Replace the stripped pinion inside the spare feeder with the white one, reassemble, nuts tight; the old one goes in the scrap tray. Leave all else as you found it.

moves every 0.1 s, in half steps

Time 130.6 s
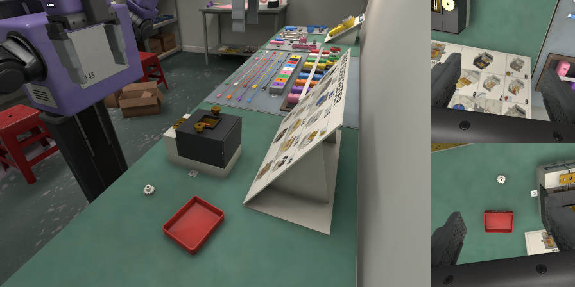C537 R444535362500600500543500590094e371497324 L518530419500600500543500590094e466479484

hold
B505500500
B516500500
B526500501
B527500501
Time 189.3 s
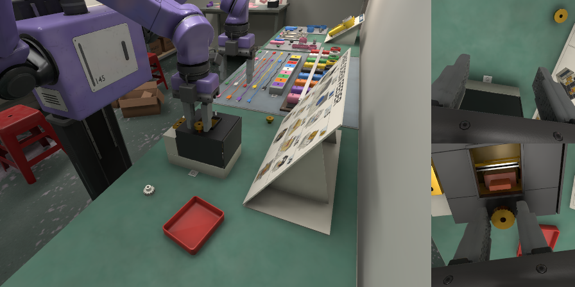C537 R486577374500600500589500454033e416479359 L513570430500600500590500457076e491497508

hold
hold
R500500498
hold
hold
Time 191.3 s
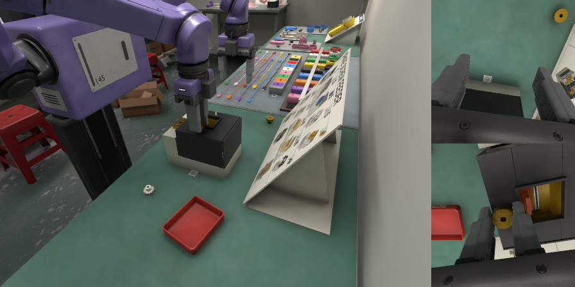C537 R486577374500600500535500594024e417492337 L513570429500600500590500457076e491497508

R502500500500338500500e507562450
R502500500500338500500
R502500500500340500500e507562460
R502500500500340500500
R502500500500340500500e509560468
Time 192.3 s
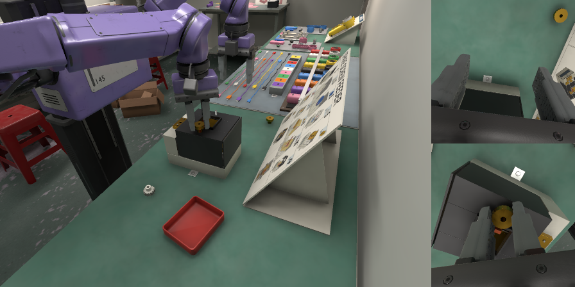C537 R486576374500600500405500469024e419515324 L513570429500600500590500457076e491497508

R500500502500340500500e508558486
R500500502500338500500
R500500502500338500500e510560492
R500500502500338500500
R500500500500340500500
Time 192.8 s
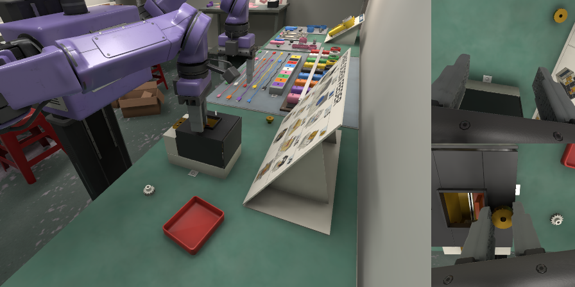C537 R486576374500600500475500403024e421527321 L513570429500600500590500457076e491497508

R500500500500338500500e508554498
R500500500500338500500
R500498500500338500500e510558502
R500494500500340500500
R500492500500366500500
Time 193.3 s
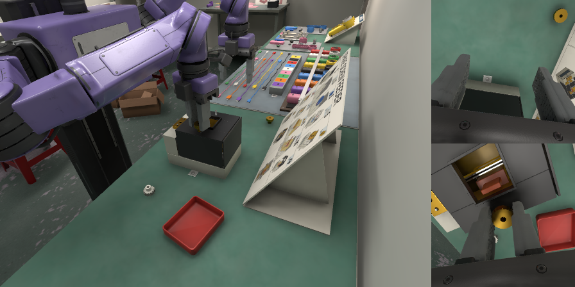C537 R486576374500600500583500444024e423537321 L513570430500600500590500457076e491497508

R500494500500414500500
R500496500500458500500
R500498500
hold
hold
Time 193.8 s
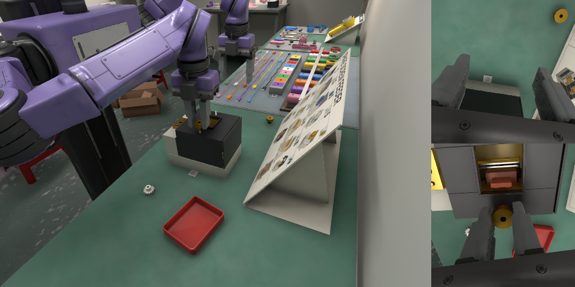C537 R486575374500600500595500468024e423540322 L513570430500600500590500457076e491497508

R500476500500506500500
R500458492500516500500e498472498 L498498498e498500500
R499460464500550500500e482466487 L492488486e496496490
R500482430500584500500e461470475 L483476468
R503512406500612500500e451482469 L470472439
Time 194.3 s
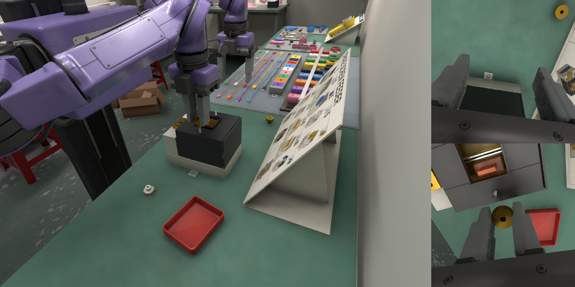C537 R487570368500600500582500442024e421535320 L512568427500600500590500457076e491496507

R509536394500624500500e453496471 L460474413
R517552393500628500500e461508477 L449484393
R525560395500628500500 L445492384
R531564399498628500500 L443500380
R535564401498628498500 L441506378498500500500
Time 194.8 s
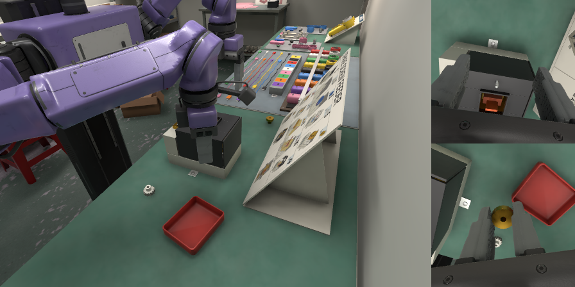C537 R491581347499600501506501400024e414535316 L502565405500600501590501457076e489492488

R539564403498628498500e500510500 L443512384e485508390
R543564405498628498500e510514506 L447520391e485516398
R547566409500628500500e522516511 L455530409e490522414
R552568413500628500500e530516515 L466540429
R552570417498628498500e537516521 L479552457
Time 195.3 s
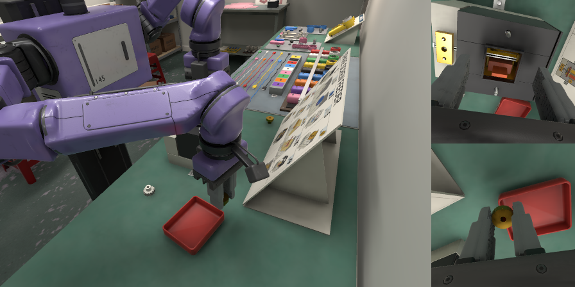C537 R499593330499600501432500426024e416538317 L493569387500600501590500457076e486495468

R548574423498624498500e539520525 L487558478
R538570439498608498500e535522523 L496554492
R527564457498586500500 L498544498
R515552478498554500500 L500528500
R508540492
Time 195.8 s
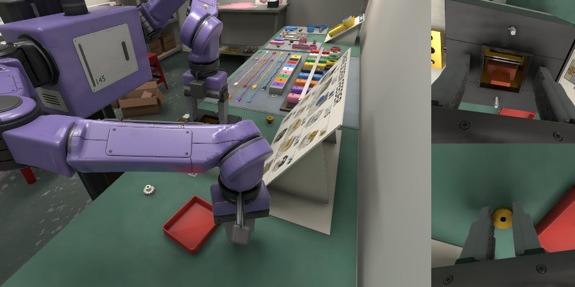C537 R506607317500600500400500490024e423542322 L491580384500600500590500457076e487499464

R504526498
hold
R500504500
hold
hold
R500502500500500500540 L500500500500500500460
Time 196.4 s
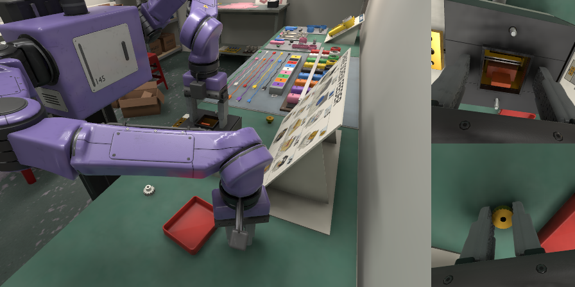C537 R507610317500600500400500492024e424543322 L491580384500600500590500457076e487499464

R500502500500500500540 L500500500500500500460
R500500500500500500532 L500500500500500500460
L500500500500500500490
L500496500500500500490
L500478500500500500490
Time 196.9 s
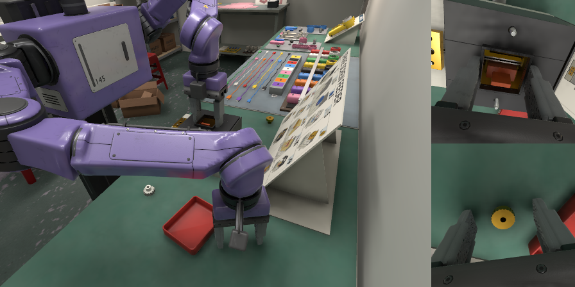C537 R507610317500600500400500492068e424543322 L491580384500600500590500457053e487499464

R500496502 L500454500
R498476502500504500500 L500428500
R496452504500510500500 L500408502
R492420516500532500500 L500392502
R485400534500554500500e480448487 L500380502e478464515
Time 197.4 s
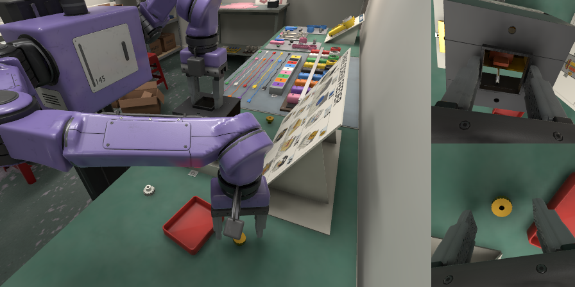C537 R506604318500600500400500498068e423539321 L492566384500600500590500457053e484494466

R474390559500574500500e472438483 L502382506e480468517
R462394579502584500500e464434483 L506392516
R455404597502586500500e466432487 L519406541
R449416609502588500500e468430493 L534420571
R445428618500588502500e476432501 L549440603
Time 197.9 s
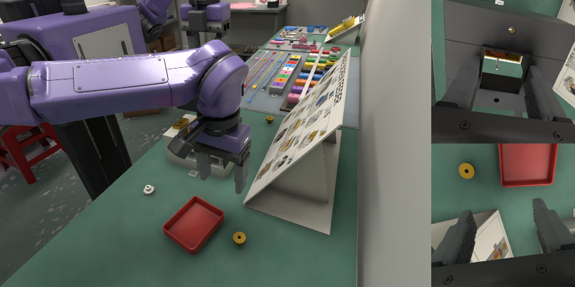C537 R498582335501600500417501556068e416526318 L495544391500600500590500457053e482487473

R443436624500588502500e478430507 L557466622
R441446626502588502500e484432512 L560506626
R442452628502588502500e489432518 L557546620
R440460630502588502500e493432524 L549586603
R440464632502588502500e499430532 L540614583
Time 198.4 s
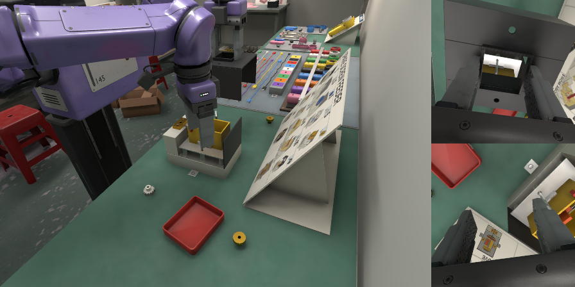C537 R487571360501600499464501593068e413513321 L506549414500600500590500457053e486489495

R438472632502590502500e501428538 L528634561
R438478632502588502500e503426546 L519642545
R439488626502584500500e507430552 L511646530
R445498618502578500500e510436554 L507640520
R453510601502568500500e513450550 L502622512
